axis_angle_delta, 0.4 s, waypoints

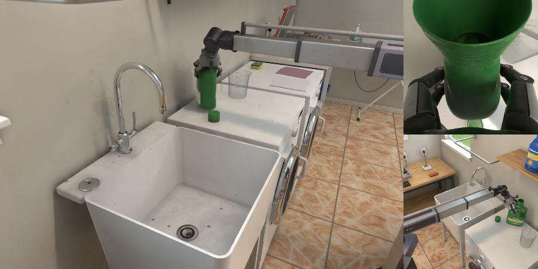R 632 -861 1040, -9 -63 -77, -99 14 0, 72, tips 18 -41 146, 18 47 147, -18 50 147, -18 -46 147. Camera 1083 472 1462, -27 -83 -48, -95 30 1

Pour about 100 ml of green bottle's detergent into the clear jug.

position: -1.1 0.1 0.5; rotation: -0.21 -0.92 0.32 9.1; gripper: 5.7; thumb: 0.0 2.9 -0.7; index: 0.0 -4.7 -1.2; middle: 0.0 -4.8 -1.1; ring: 0.0 4.9 -1.4
